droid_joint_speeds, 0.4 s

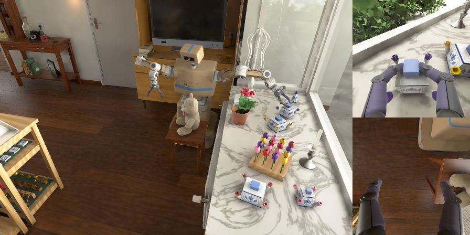R joints 154 51 -112 131 -84 32 75, 348 -318 -17, 0 0 -100, 0 100 0, 126, tips 0 -74 146, 0 74 147. L joints 145 30 91 74 48 -16 -63, 410 853 105, 54 67 -50, 78 -63 0, 27, tips 0 22 146, 0 -22 146. Torso joints 114. Base. Camera 2213 475 1110, -79 -25 -56, -28 96 -2

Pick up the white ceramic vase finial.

[0.00, 0.00, 0.00, 0.00, 0.00, 0.00, 0.00, 0.00, 0.000, 0.000, 0.000, 0.000, 0.000, 0.000, 0.00, 0.02, 0.07, 0.03, -0.05, -0.02, -0.05, 0.90, 0.000, 0.000, 0.000, 0.000, 0.003, -0.003, -0.001, 0.000, 0.000, 0.000]
